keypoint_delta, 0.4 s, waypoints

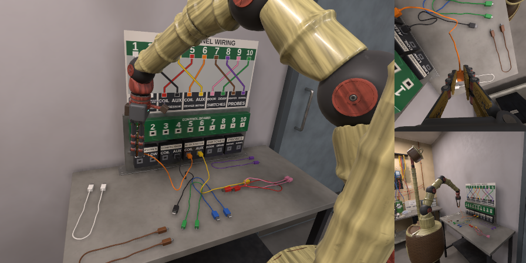R -179 395 712, -7 100 1, 2 1 -100, 18. Base. Camera 612, 3 40 92, 100 -8 0

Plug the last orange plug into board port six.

R641506528513501486496500525 B500500500
